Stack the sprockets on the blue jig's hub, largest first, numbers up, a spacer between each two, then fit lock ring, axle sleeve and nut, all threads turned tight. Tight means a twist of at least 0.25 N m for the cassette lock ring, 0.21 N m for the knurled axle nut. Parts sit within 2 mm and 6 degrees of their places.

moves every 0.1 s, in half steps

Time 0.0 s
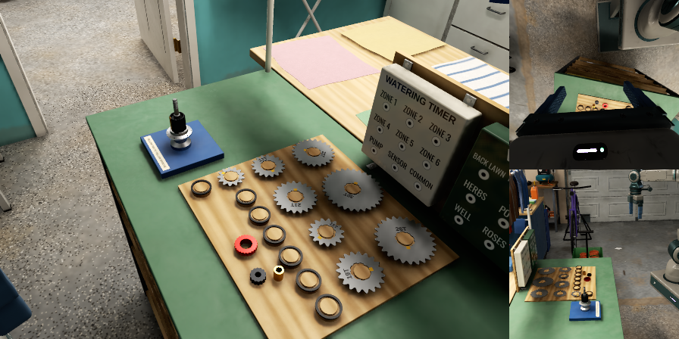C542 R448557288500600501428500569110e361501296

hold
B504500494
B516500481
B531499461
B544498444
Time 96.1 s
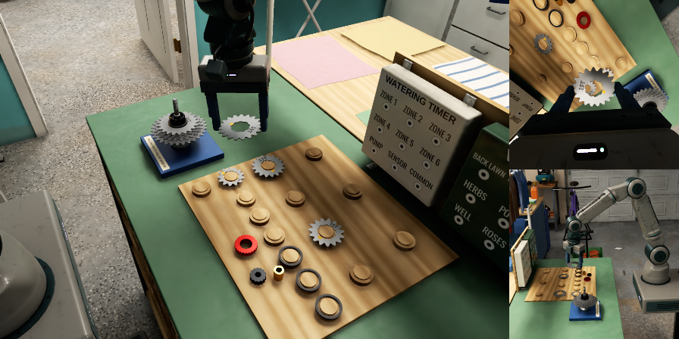C542 R494603393508600496401509514076e429505346

R412502585492416501500
R408502589493416503500
R405502593491418504500
R408504589492428501500
R417508581494438501500
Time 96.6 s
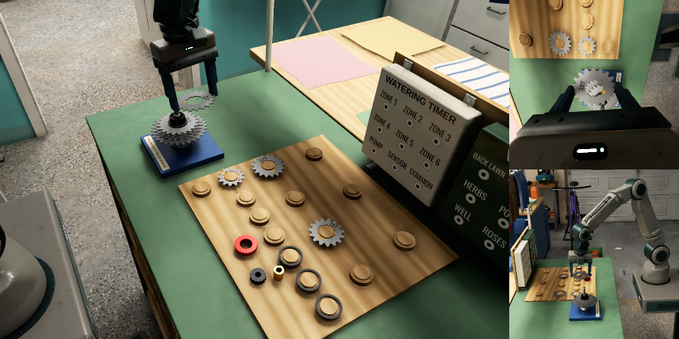C542 R469603418511599494420505440076e426506353

R437516562496454502500
R455528543496470502500
R474550526
R487566514500496500500
R495562504
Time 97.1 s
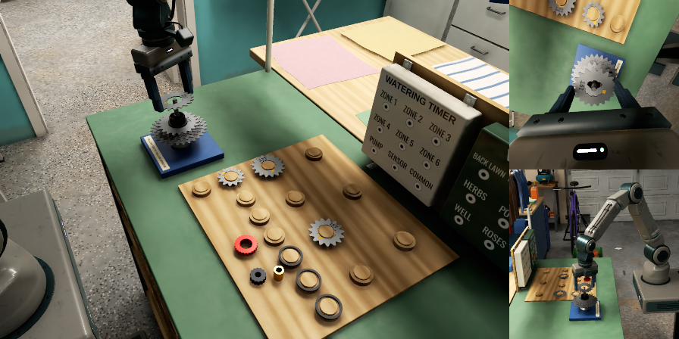C542 R459613429512599494437503422076e429510361

R498544501
R499520498
hold
R502500499
hold
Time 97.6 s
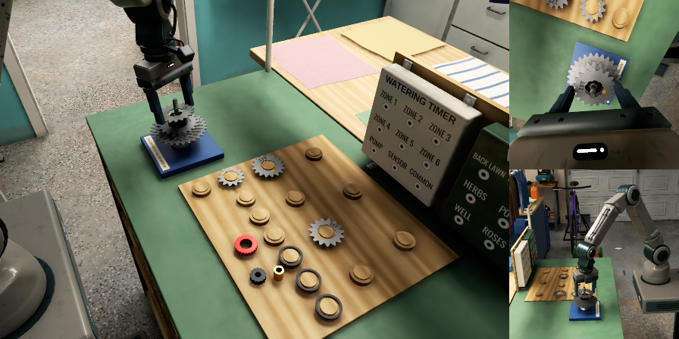C542 R459619429512599494437503422076e430511364

hold
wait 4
R500502500
R500506500
R500508500
R500508500
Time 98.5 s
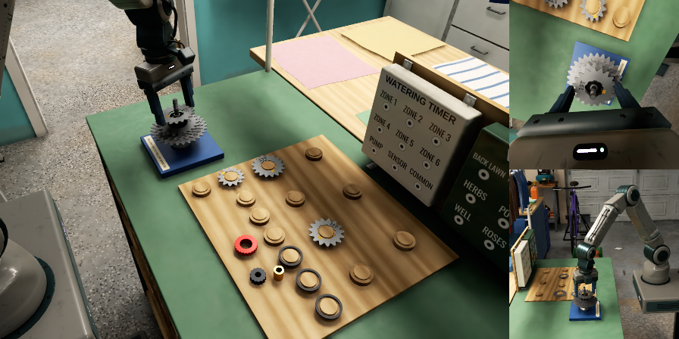C542 R459620429512599494437503422076e431511364

R502506499
hold
hold
R501500497
R503502497501500502500
R502502499504500505500
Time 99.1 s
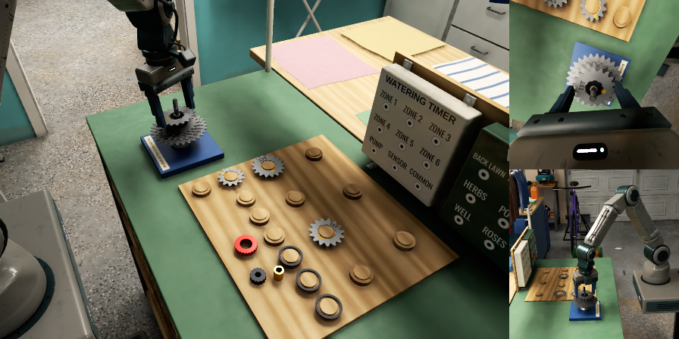C542 R459621429512599494437503422076e431512364

R502504499505500507500
R500506500505500507500
R500510500503500507500
R500512500503500507500
R500510500506500508500
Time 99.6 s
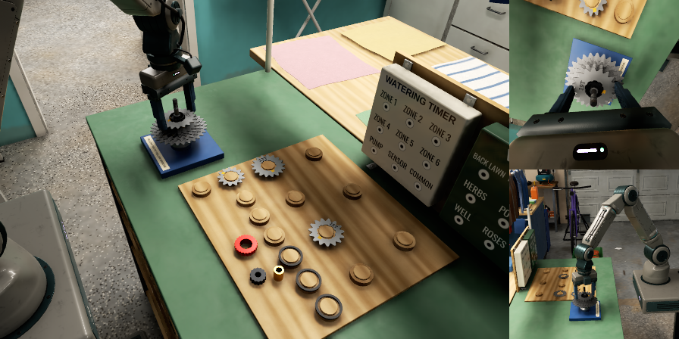C542 R459623429505600498437502422076e434512363

R500508500506500508500
R500506500
R500504500
R500502500
hold
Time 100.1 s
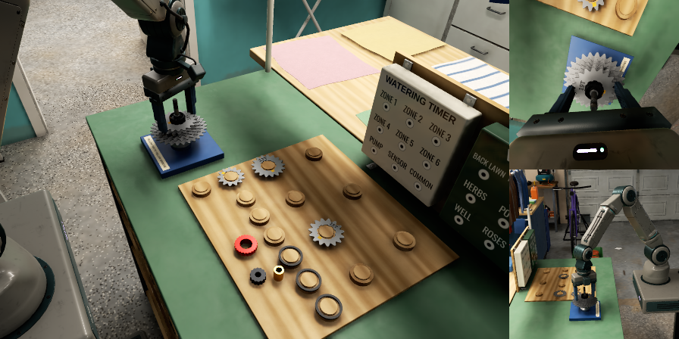C542 R459624429502600501437501422076e436513363

hold
R500500500500500500510
hold
hold
hold
R500490500
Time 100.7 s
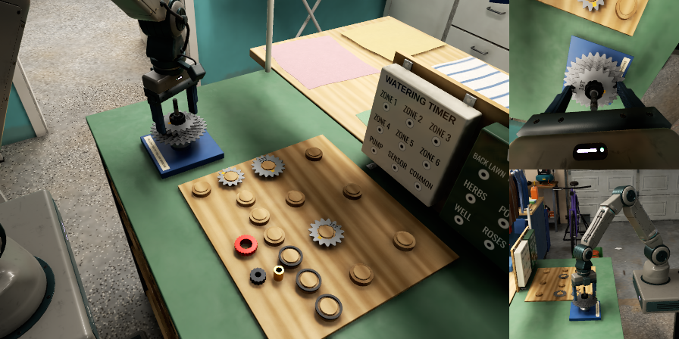C542 R459624429501600501437501422086e436513363

R500472500
R501446497
R504420494
R513416484500502500466
R523434468500506500500
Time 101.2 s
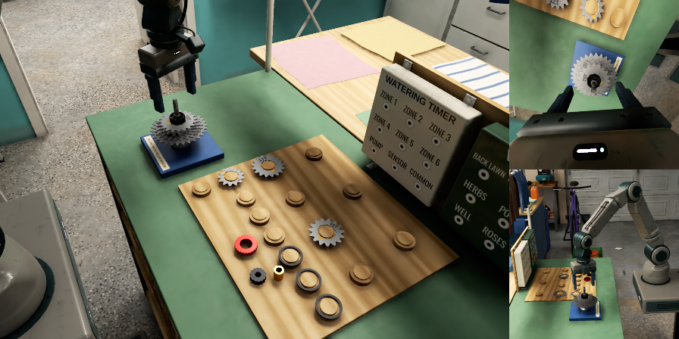C542 R460609427502600501436502423065e431508356

R540466446501516502500
R558496423501528502500
R571514407500538500500
R578524397500544500500
R577524395500548500500
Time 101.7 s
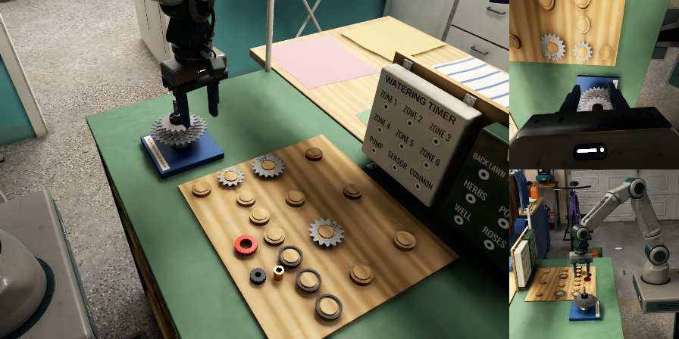C542 R476609405501600501417502445052e429505347

R577526395498550501500
R577524395498552501500
R577526395500552500500
R577526395500552500500
R577524395500552500500
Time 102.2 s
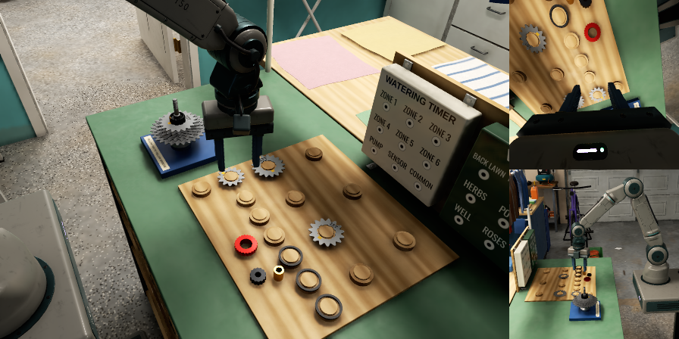C542 R495616379501600501401501487052e434506341

R578524397500550500500
R578524397500546500500
R572530404500542500500
R562540417500534500500e548522495
R547552437500524500500
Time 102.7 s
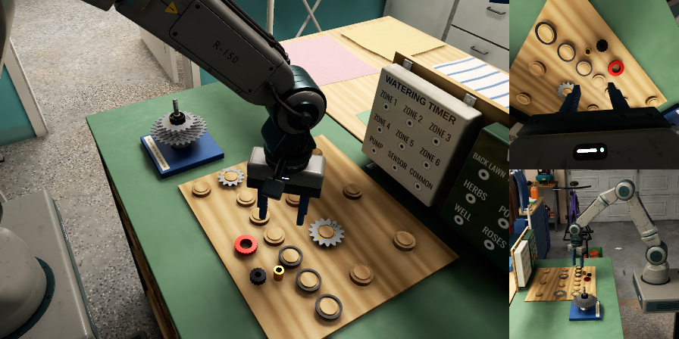C542 R513624355501600501403500523052e445510337

R532564458
R518564475
R508550488
R503528497
R500512500
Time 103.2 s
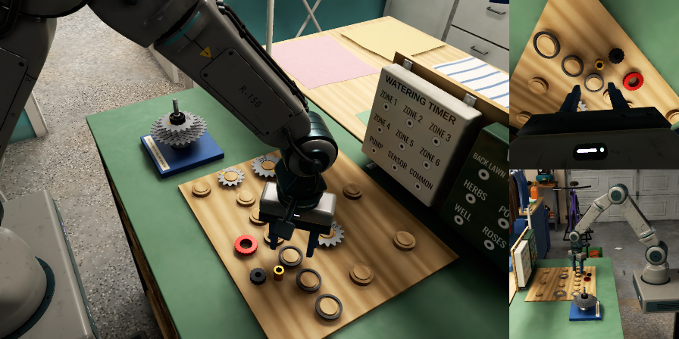C542 R517636350501600501403500526052e455516337

hold
hold
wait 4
R500512500
R499522498
R499526498
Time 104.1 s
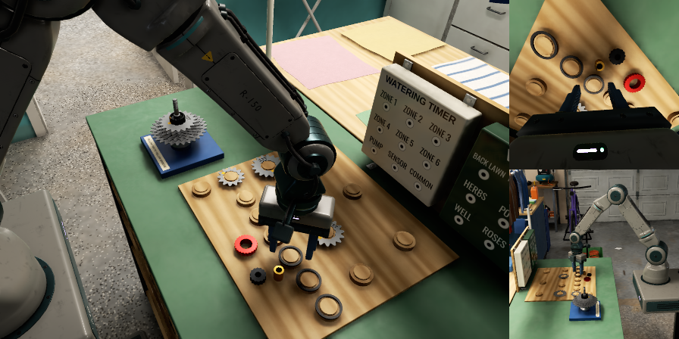C542 R516638350501600501403501526052e456517338

R499520498
R500510500
hold
hold
R500500500500500500482
hold
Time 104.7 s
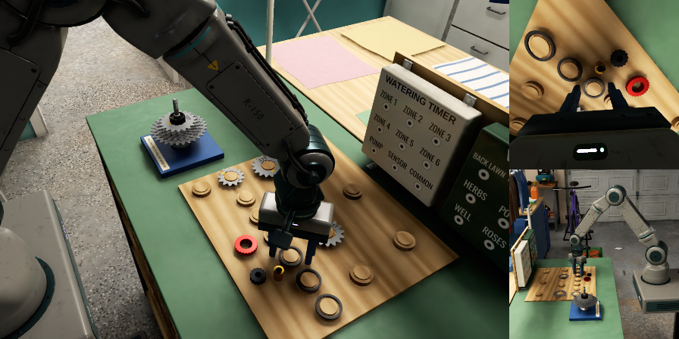C542 R516641350501600501403500526052e458518338

hold
hold
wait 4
R500480500
R500454500
R502414499
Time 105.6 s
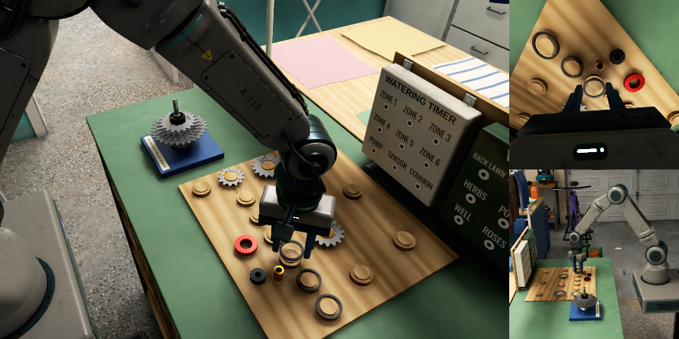C542 R516635350501600501403501526043e455516337

R499388503
R492370512
R481372528
R462392553
R443422576
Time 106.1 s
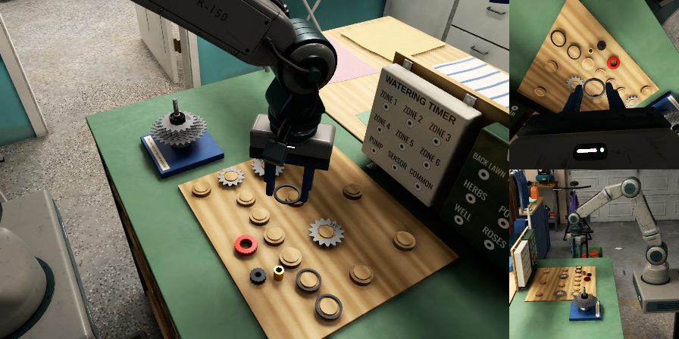C542 R511605357501600501403501526043e438506335

R427458599
R418482609
R416498614
R414502615
R414504615
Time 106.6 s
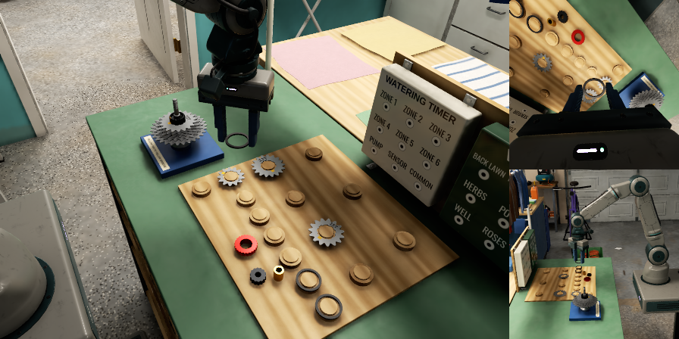C542 R491602385501600501403501526043e427503340

R413504613
R415504612
R416504614
R414504615
R416506610
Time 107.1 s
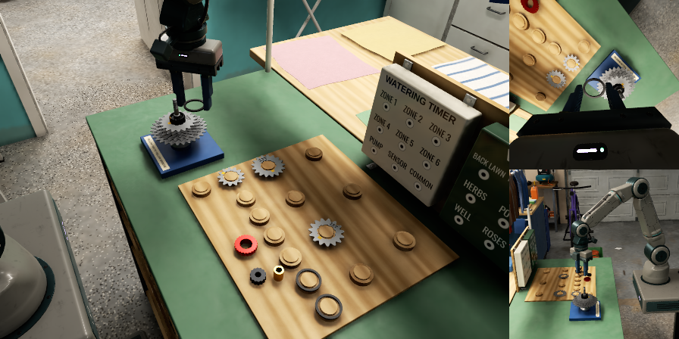C542 R469603414501600501403501526043e425504348

R426516597
R442532579
R464554548
R482566523
R494560507
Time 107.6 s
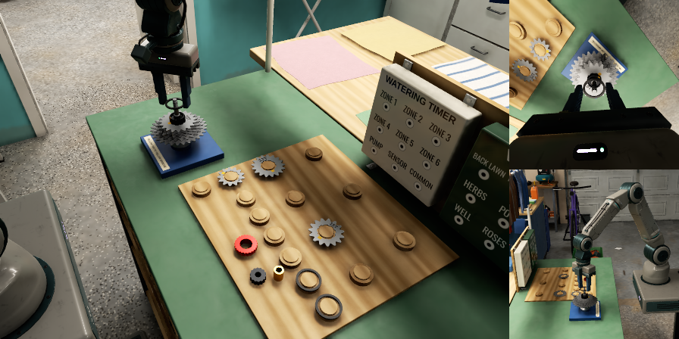C542 R459614429501600501403500526043e428509359

R501544502
R500524500
hold
hold
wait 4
R502502499
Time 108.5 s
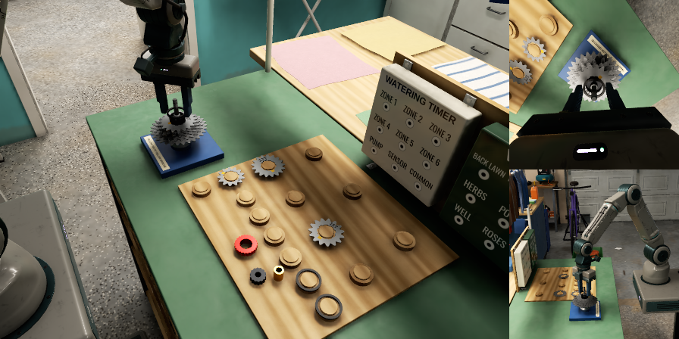C542 R459618429501600501403500526043e430510362

R500506500
R499508498
R499510498
R500510500
R500510500
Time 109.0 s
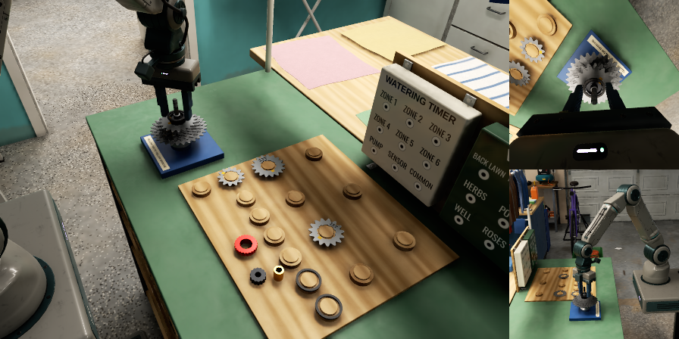C542 R459621429501600501403500526043e430511363

R500510500
R499510498
R500510500
R500510500
hold
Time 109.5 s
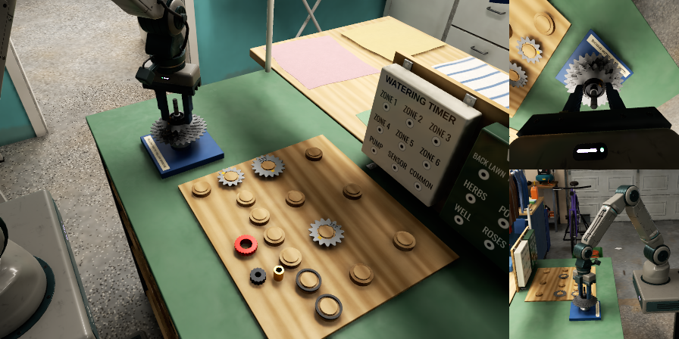C542 R459623429501600501403500526043e431512364

R502504499
hold
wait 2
R500500500500500500510
R500500500500500500509
hold
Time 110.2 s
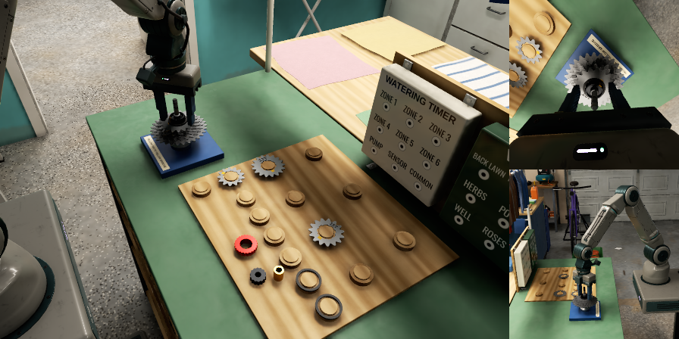C542 R459623429501600501403500526052e431512364

hold
R500496500
R500482500
R500460500
R506432498
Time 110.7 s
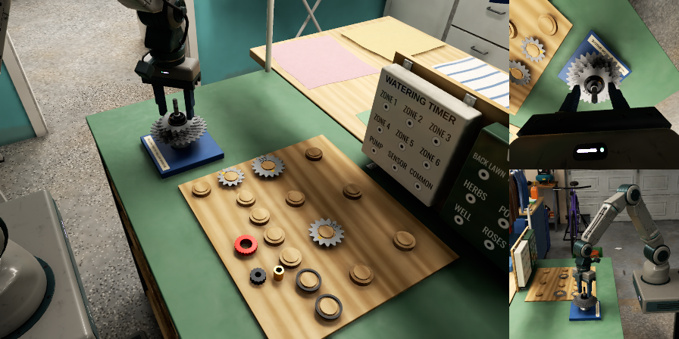C542 R459618429501600501403500526052e430511363

R513416495502500499527
R536428487500496500500
R560456479500492500500
R591492468498484501500
R611514459498478501500
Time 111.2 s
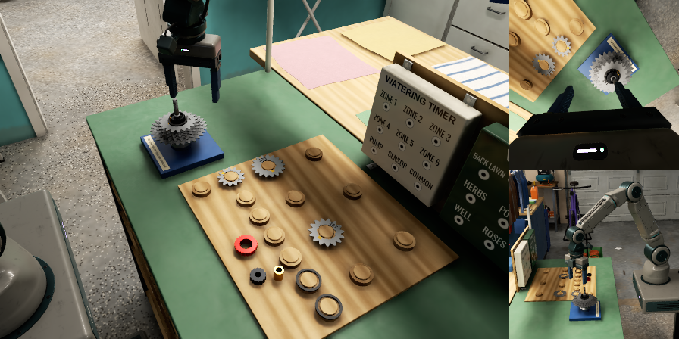C542 R473607423501600501402500518079e430508356

R622526455498472501500
R625528456499470498500
R621532457499472498500
R613540458499474498500
R590560466500482500500
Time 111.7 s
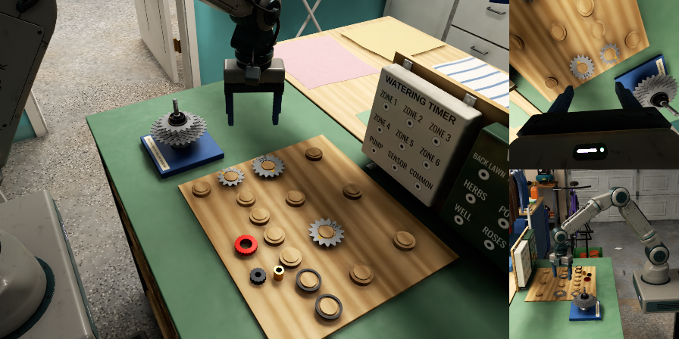C542 R503615412501600500400501494079e447516356

R562578478
R532588489499498498500
R512586497
R500566500
R500542500502500499500
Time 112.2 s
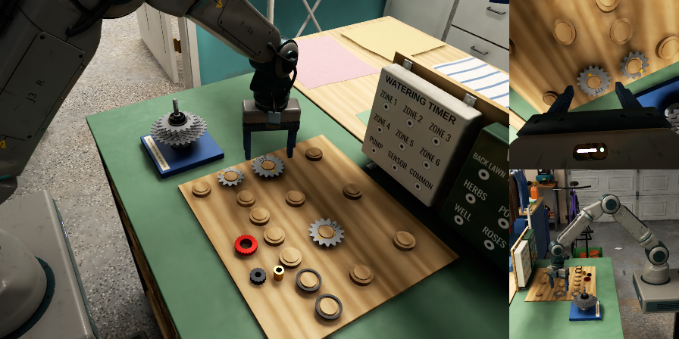C542 R509634410501600500400501492079e458525360

R500520500
hold
hold
R499500498
hold
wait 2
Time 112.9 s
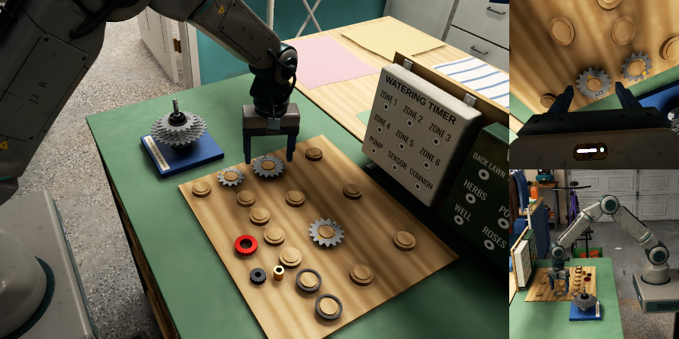C542 R509636410501600501400501492079e459525360

R500512500
R500524500
R499526498
R501518497
R501508497
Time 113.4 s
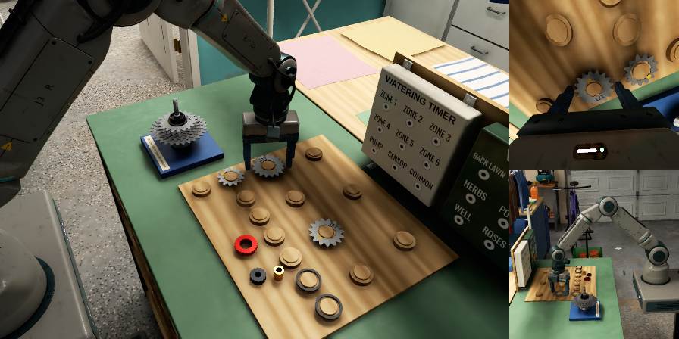C542 R509641410501600501400501492079e460527361

R500504500
hold
R500500500500500500481
hold
hold
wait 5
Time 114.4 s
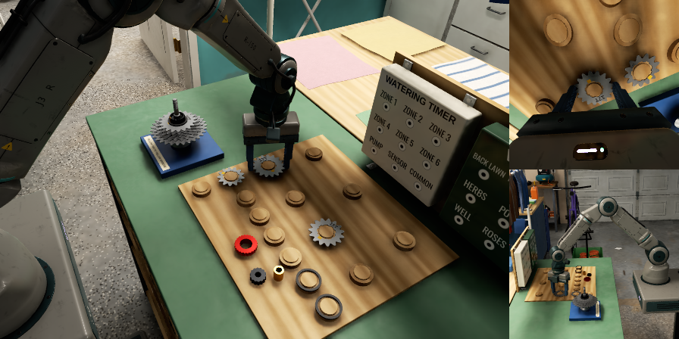C542 R509641410501600501400501492068e460528362

R500486500500502500500
R500468500500506500500
R500440500501520502500
R498418501499536503500
R494392502500556504500
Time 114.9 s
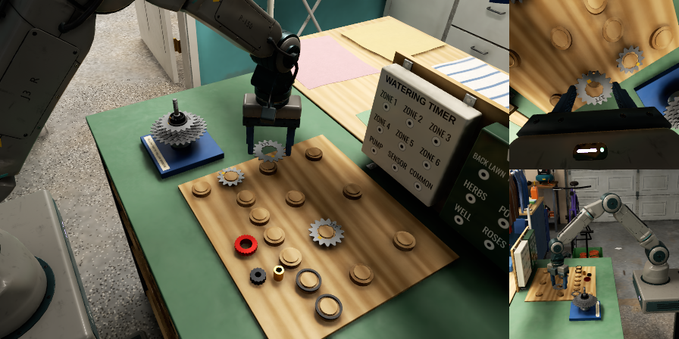C542 R509628410500600500400500510068e456523360

R487378505498568505500
R466380512499576507500
R438398522497578508500
R409432532497580508500
R391462540494580507500
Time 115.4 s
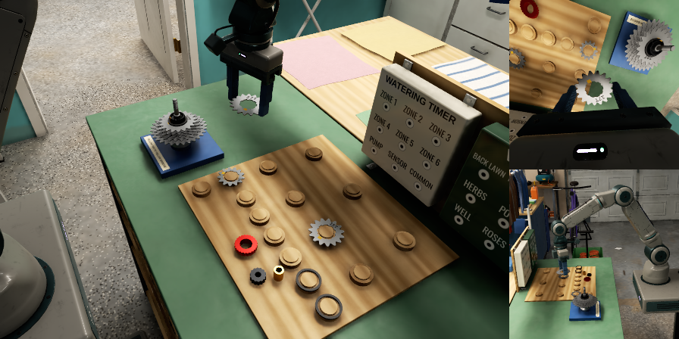C542 R495603415495600502429495570068e441513358

R378488545494580507500
R374498547494578507500
R379506543496572506500
R392510537496560506500
R415520530495542504500
